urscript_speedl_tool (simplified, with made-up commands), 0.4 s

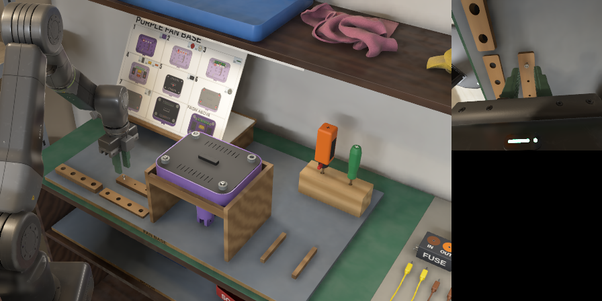R -305 1053 1306, 0 100 -1, 57 1 82, 23. Camera 1908, 0 61 79, 100 1 0

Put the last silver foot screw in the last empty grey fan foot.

speedl(in_tool([-0.001, 0.002, 0.006, 0.00, 0.00, 0.00]), a=5)
rq_move(201)
